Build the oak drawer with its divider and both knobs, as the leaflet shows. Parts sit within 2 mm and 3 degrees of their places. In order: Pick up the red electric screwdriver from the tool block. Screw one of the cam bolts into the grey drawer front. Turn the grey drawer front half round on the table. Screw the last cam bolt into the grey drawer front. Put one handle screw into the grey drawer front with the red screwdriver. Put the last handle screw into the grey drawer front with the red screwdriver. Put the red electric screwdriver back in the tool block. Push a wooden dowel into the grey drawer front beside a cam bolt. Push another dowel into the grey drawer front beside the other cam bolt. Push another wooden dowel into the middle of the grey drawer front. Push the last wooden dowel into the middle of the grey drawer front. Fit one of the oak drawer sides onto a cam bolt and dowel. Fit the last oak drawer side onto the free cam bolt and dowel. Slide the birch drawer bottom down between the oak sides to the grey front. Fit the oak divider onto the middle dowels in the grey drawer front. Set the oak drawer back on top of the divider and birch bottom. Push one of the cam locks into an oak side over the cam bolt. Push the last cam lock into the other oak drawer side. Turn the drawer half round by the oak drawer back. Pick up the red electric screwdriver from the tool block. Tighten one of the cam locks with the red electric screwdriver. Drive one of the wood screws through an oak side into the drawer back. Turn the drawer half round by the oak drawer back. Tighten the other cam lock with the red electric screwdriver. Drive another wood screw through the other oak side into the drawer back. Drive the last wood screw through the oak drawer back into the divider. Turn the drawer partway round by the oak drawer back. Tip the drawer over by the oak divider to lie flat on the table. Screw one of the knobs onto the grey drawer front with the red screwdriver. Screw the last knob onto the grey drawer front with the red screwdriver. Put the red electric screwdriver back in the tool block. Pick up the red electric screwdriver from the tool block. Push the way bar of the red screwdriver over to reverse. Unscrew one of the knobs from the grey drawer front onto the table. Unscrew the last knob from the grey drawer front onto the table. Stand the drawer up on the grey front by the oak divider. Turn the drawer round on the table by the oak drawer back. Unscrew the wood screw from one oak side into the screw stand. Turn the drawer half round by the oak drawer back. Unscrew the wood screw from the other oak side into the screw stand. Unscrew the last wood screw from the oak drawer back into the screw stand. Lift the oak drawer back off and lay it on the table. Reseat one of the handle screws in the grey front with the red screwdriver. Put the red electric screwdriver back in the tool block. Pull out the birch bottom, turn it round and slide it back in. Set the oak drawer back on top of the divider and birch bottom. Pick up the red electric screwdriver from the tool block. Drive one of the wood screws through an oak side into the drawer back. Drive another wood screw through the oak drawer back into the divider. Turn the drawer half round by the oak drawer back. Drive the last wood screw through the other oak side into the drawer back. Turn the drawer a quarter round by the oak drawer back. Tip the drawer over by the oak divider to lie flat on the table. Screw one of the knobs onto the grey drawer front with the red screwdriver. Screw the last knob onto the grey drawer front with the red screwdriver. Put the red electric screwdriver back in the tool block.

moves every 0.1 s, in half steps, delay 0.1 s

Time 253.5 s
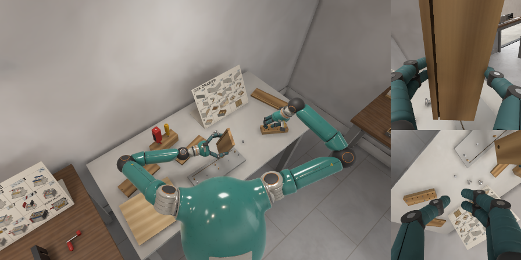C554 R593768454474593525404473499017t500482646i512517646m488516647e653737385 L535796444595505532530527409088t500554645i512449647m488449646e404783404

L595530557474466481500e613550561
L588526554477468482500
L568520543482476488500
L545514527489484493500
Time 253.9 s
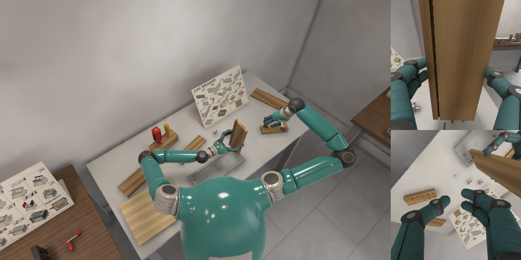C554 R594768454474593525404473499017t500482646i512517646m488516647e653737384 L554801456584500554554504416088t500554645i512449647m488449647e428793418

L522504513497492497500
L507502504
hold
L500500500500500500500
hold
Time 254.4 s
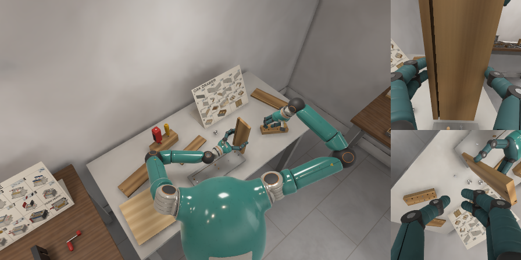C554 R593768454474593525404473499017t500482646i512517646m488516647e653737384 L558802459581500558558500419088t500554645i512449647m488449647e436797420

L497504497
L491512496
L489518495
L491516496500502500500
